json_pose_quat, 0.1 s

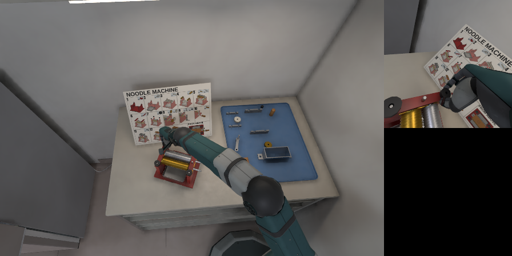R 752 70 133, 2 15 -99, 99 -13 0, 9, tips 11 29 123, 17 62 126, 7 45 63. Base. Camera 306 237 1012, 43 -31 -85, -58 -81 0
{"arm": {"position": [0.752, 0.070, 0.133], "rotation": [0.051, -0.750, -0.657, -0.057], "gripper": 0.009, "thumb": [0.011, 0.029, 0.123], "index": [0.017, 0.062, 0.126], "middle": [0.007, 0.045, 0.063]}, "base": [0.000, 0.000, 0.000]}

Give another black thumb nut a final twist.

{"arm": {"position": [0.751, 0.069, 0.134], "rotation": [0.100, -0.816, -0.548, -0.154], "gripper": 0.000, "thumb": [0.024, 0.053, 0.115], "index": [0.020, 0.038, 0.115], "middle": [0.007, 0.044, 0.063]}}
